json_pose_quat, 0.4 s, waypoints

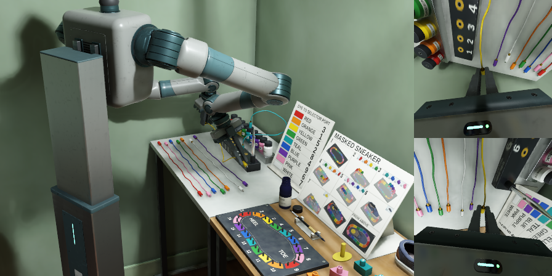R 495 -233 906, 18 -44 -88, 88 -33 34, 12. L 716 169 912, 26 37 -89, -96 16 -21, 12. Base. Camera -1036 -1378 1813, 69 61 -39, 66 -75 -1
{"right": {"position": [0.495, -0.233, 0.906], "rotation": [0.243, 0.814, 0.526, -0.048], "gripper": 0.012}, "left": {"position": [0.716, 0.169, 0.912], "rotation": [0.224, -0.647, 0.727, 0.054], "gripper": 0.012}, "base": [0.000, 0.000, 0.000]}

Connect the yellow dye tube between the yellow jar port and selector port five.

{"right": {"position": [0.507, -0.171, 0.955], "rotation": [0.208, 0.895, 0.364, 0.156], "gripper": 0.000}, "left": {"position": [0.711, 0.170, 0.968], "rotation": [0.127, -0.771, 0.616, -0.098], "gripper": 0.000}}
